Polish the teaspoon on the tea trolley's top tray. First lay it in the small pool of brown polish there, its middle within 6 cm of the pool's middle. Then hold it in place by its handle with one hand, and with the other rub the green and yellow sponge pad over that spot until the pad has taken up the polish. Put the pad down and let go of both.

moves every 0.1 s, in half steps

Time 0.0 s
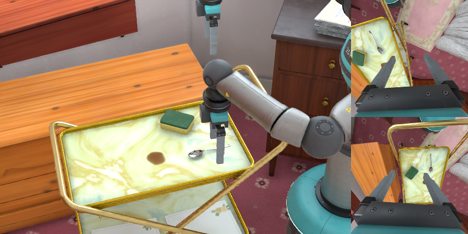C542 R521742600500600501512501401080e565692651 L521761512501600500511500401080e573713470

L500500500500500500460
L500514525499496504460
L500534562497490511460
L498550587495488514460
L499552591494486516460
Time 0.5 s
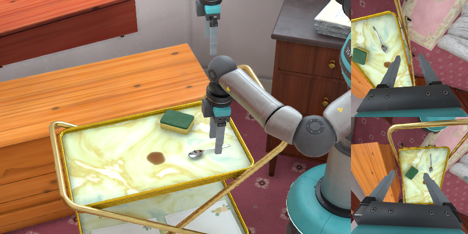C542 R521742600500600501512501401080e565692651 L521769526493600497519498402046e570717475

L499552591496486518500
L499552591496486518500
L499552591496486516500
L500552593498486517500e484528572
L499550591498486517500
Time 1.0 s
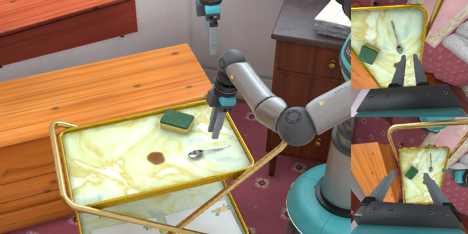C542 R521742600500600501512501401080e565692651 L521783551478597491532498405020e565726493

L501550589498486517500
L501538568499490513500
L500518531500496506500
hold
hold
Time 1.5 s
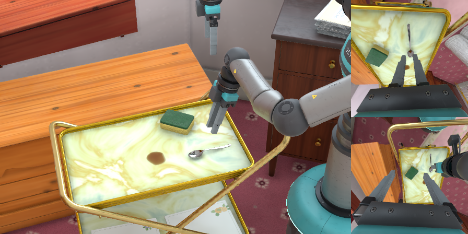C542 R521742600500600501512501401080e565692651 L521790562471595488538500407020e564731506

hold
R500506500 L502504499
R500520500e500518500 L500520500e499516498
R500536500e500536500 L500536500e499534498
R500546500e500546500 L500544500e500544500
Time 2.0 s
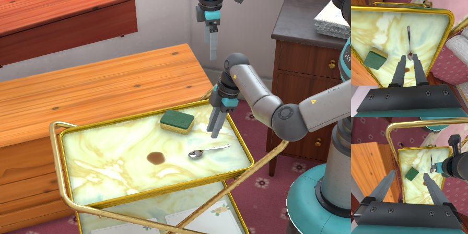C542 R521747600500600501512501401080e565696651 L521795562471595489538500407020e564735506

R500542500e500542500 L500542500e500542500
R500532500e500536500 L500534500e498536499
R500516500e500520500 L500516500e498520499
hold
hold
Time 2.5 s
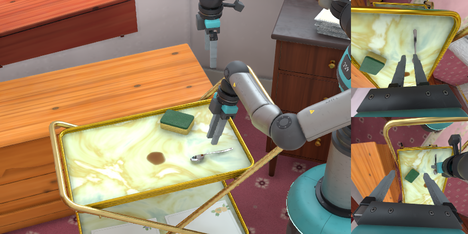C542 R521753600500600501512501401080e565703651 L521801562471595489538500407020e564742505

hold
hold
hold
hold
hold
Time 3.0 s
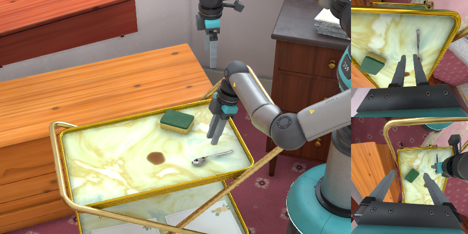C542 R521753600500600501512501401080e565703651 L521801562471595488538500407020e564742505

hold
hold
hold
L500500485491500504500
L502498468482500509500
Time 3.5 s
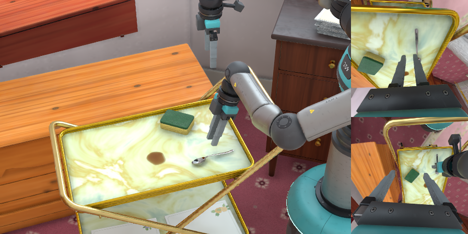C542 R521753600500600501512501401080e565703651 L521801560469594484537497407020e564742505

L502498462478500512500
L501498465480500511500
L501498479487500505500
L500500492494498502500
hold
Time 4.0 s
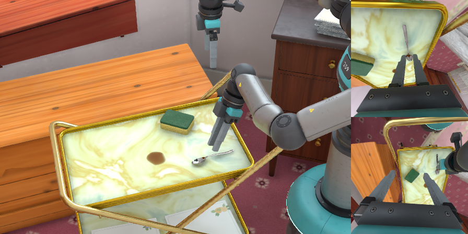C542 R521753600500600501512501401080e565703651 L521800554464589473538488408020e564742505

hold
L502520499
L502538499
L500536500
L500524500
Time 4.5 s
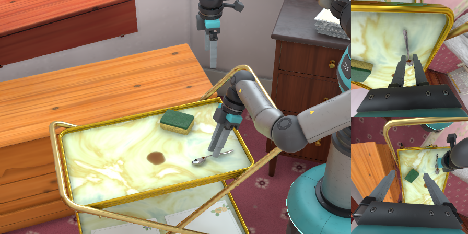C542 R521753600500600501512501401080e565703651 L521807554464589473539488409020e565744506

L501518502
L500516500
L500510500
hold
hold
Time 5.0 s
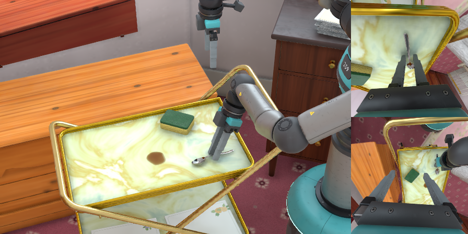C542 R521753600500600501512501401080e565703651 L521809554464589473539488409020e566746506

L500500500500500500480
hold
hold
hold
hold
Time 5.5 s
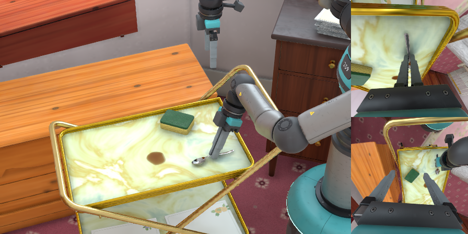C542 R521753600500600501512501401080e565703651 L521809554464589473539488409005e566746506

hold
R481514507505508511500 L490480501503510497500
R465530515508516523500 L479462499504522493500
R459538519509520527500 L473470499506528490500e489468474
R458536519507522527500 L471490499506532490500
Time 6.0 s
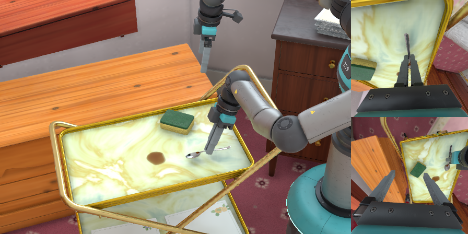C542 R514759603485599507500507400080e565705652 L517804554465592482523489403005e564741502

R458534519507520527500 L468498498508534492500
R459534519507520527500 L468500498509534494500
R459534519505520528500 L469500500509534494500
R459534519503520528500 L468500498507534494500
R459534519503518528500 L468500498507536496500
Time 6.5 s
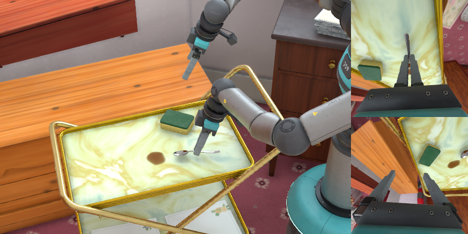C542 R503769609463591517478510403080e566709653 L508804553469595500490496401005e564738497

R459534517504518530500 L471500499510536497500
R459532517502518531500 L471500499510534497500
R461532516499516529500 L470502497508534498500
R461532518500516531500 L468500498508534500500
R463532518501514529500 L468500498509536502500
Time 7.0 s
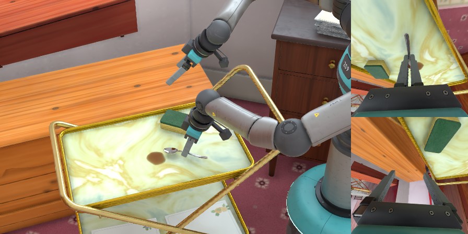C542 R492778614442577526462502408080e565716652 L500804553473595518459505409005e564737495

R478518510500508516500 L470500497509536504500
R493506504500504506500 L471500499509534504500
R498498501 L471500499510534506500
R500500500 L471502499510536506500
L470508497510536506500
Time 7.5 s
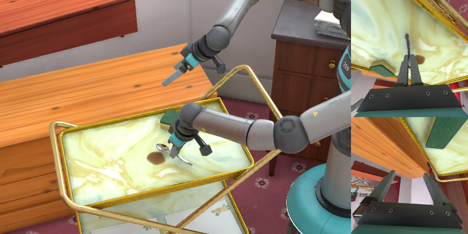C542 R490779615439574528459500409080e565718651 L492804553479591535431511428005e564738498

L473512499510532506500
L483510498505520505500
hold
hold
hold
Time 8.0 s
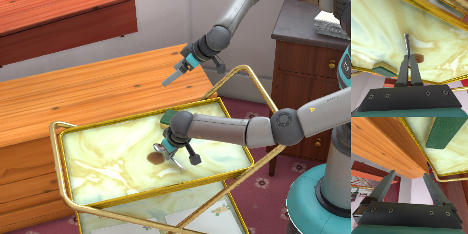C542 R490779615439574528459500409080e565718651 L489806553481589541423512438005e562738505

L500508500
L501514502
L499516504
L499514502
hold
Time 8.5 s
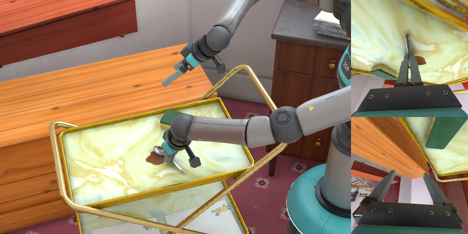C542 R490779615439574528459500409080e565718651 L489809554481589541423512438005e563739508

L500502500500500500515
hold
hold
hold
hold
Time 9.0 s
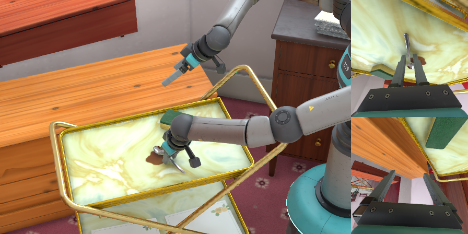C542 R490779615439574528459500409080e565718651 L488809553481589541423512438020e563739508

hold
R503524472 L504496493504498507500
R508546444 L510490485508498516500
R510556429 L517494477510496522500e533522398
R509556433 L520496480510496524500
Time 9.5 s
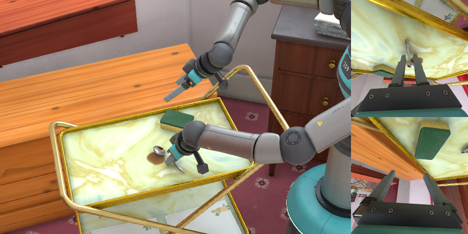C542 R491788603439574528459501409080e560723644 L491808550469584545423506436020e567742493

R509558431 L522500480510498522500
R509554433 L518502481509498520500
R506536459 L512502491507498513500
R502514485 L503500497503500505500
R499500498498500499500
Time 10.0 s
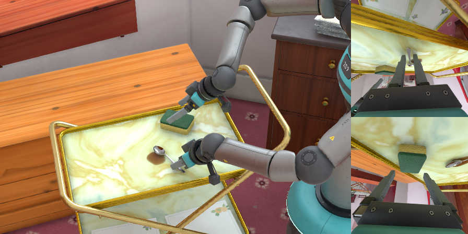C542 R492798592439574528459501409080e556730633 L494809547458576549424500435020e575746481

L500500500
hold
hold
hold
R498518501 L500504500
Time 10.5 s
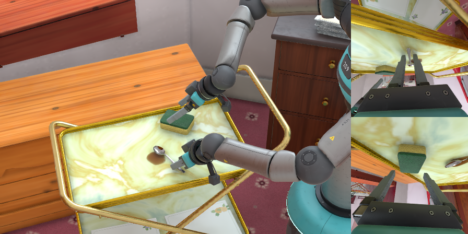C542 R492798592439574527459500409080e556730633 L494809547459577549424500435020e575746481

R498536501 L500508500500498500480
R498544499
R498538499 L501502502
R500524500
hold
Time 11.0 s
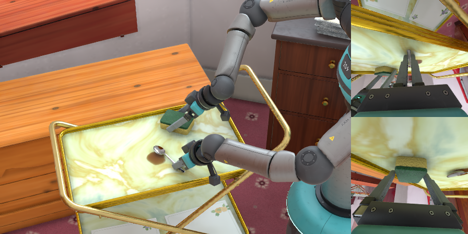C542 R492807592439574527459500409080e556735631 L494810547458577549424500435007e575747481

hold
R500500500500500500463
hold
hold
hold
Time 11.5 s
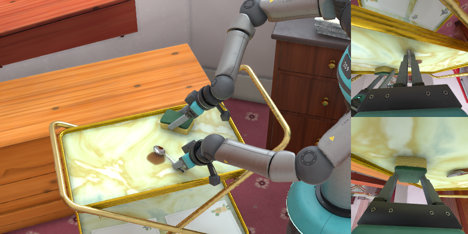C542 R492807592439574527459500409054e556735631 L494810547458577549424500435007e575747481

hold
hold
hold
hold
R500502500500500500497
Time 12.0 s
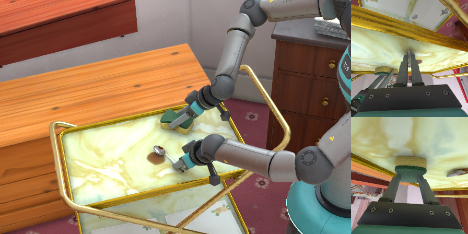C542 R492806592439574527459500409045e556734631 L494810547458577549424500435007e575747481

hold
hold
hold
hold
R494478491499494498500
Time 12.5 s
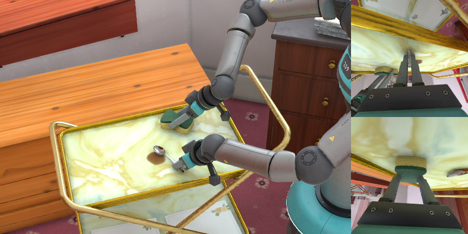C542 R492806592439574527459500409045e556735631 L494810547458577549424500435007e575747481

R487456481499488498500
R474460465499480498500
R466482451499470496500
R462496442498466494500
R462500442499466496500
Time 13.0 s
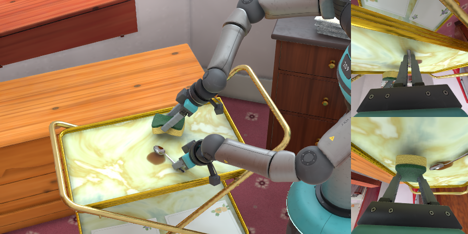C542 R484800580437577512482501402045e554730629 L494810547458577549424500435007e575747481

R463500439499464498500
R466500441498464499500
R464500443498466501500
R464500443498466501500
R464500441499464502500
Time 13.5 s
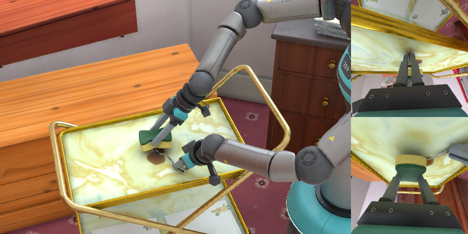C542 R474800564438578490515500401045e551729621 L494810547458577549424500435007e575747481

R464500441499464502500
R466502443499466504500
R467502447497468505500
R476514455497470505500
R485524465500474506500
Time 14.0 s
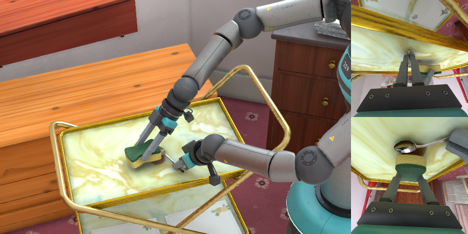C542 R465802550441575470544499410045e549730609 L494810547458577549424500435007e575747481

R495518481
R498506494501494502500
hold
R501500502500500500500
R500500500
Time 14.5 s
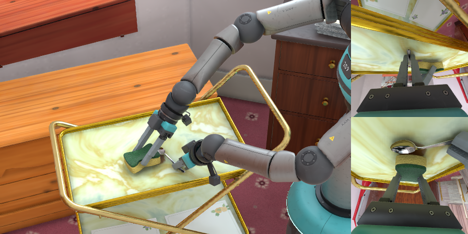C542 R465803548441574468548500412045e549732606 L494810547458577549424500435007e575747481

hold
R498510499
R497516497
R498514494
R500510494
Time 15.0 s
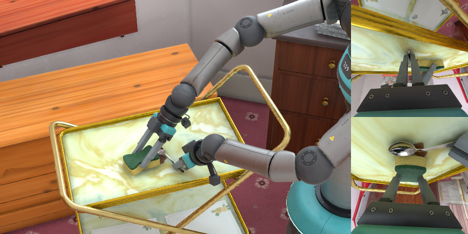C542 R464805548441574468548500412045e550734604 L494810547458577549424500435007e575747481

R498510492
R494508491
R490508492
R489510497
R491508504
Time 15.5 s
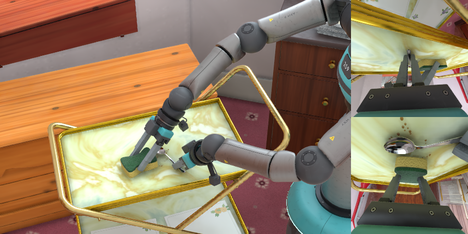C542 R462806546441574467548500412045e550736599 L494810547458577549424500435007e575747481

R493508512 L500500500500502500500
R501506518 L500500500500506500500
R511504520 L498500501500510500500
R522504519 L498500501500514500500
R529504517 L500500500500518500500
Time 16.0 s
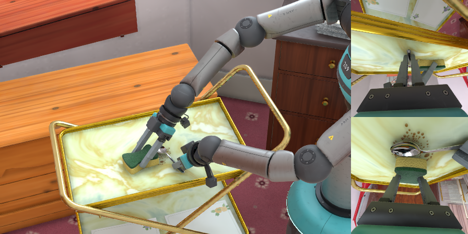C542 R464806550441574468548500412045e550735604 L494810547463576552419500442007e574747482

R535504514 L502502499500518500500
R533504508 L500502500500514500500
R522504498 L500502500500508500500
R508504490
R496506485 L500502500500502500500
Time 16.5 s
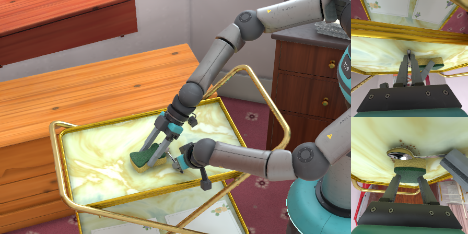C542 R469806550441574468548500412045e550733611 L494809547467576556414500449007e573747484

R485506483 L502502499500504500500
R479506489 L502502499500506500500
R480506501 L500502500500506500500
R496506516 L501502502499510498500
R513504526 L500502500499512498500
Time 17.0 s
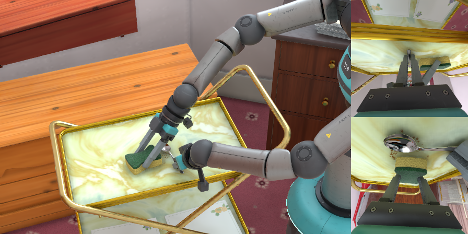C542 R466806549441574467548500412045e550734606 L495809547472576558410501456007e572747486

R525504531 L500502500498510501500
R530504527 L500502500498506501500
R524504512 L500502500500504500500
R516504498e500494508
R508502492
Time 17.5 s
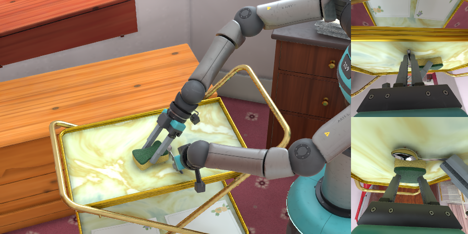C542 R471806553441574468548500412045e550732615 L495809547474576559408500460007e572746487

R499498490
R497486495
R496474501 L500502500500498500500
R499476511 L498502501500486500500
R503486512 L498502499500474500500
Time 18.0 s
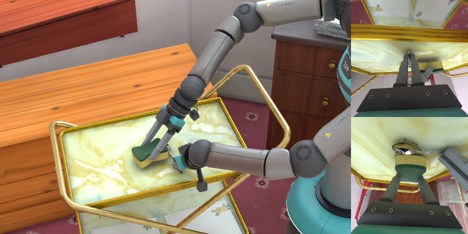C542 R471802553441574468548500412045e549729615 L494809547470577557411500454007e572747486

R502498514 L498502499500470500500
R500502515 L498502501500470500500e509494479
R500508515 L500500500500474500500
R497510513 L500500500500482500500
R495512512 L498500501502490499500
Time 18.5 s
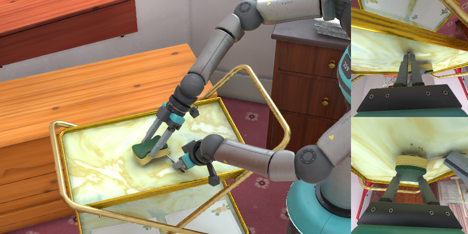C542 R471803557441574468548500412045e550729618 L494810547459577549424500436007e574746481

R496512509
R504508499
R509504487
R511504480
R513502478
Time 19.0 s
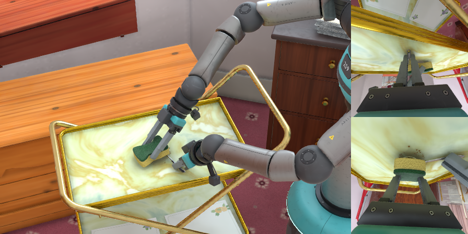C542 R472804555441574468548500412045e550730617 L494810547459576549424501435007e575746481

R504502493
R494502510
R489502521
R489502521
R498502507
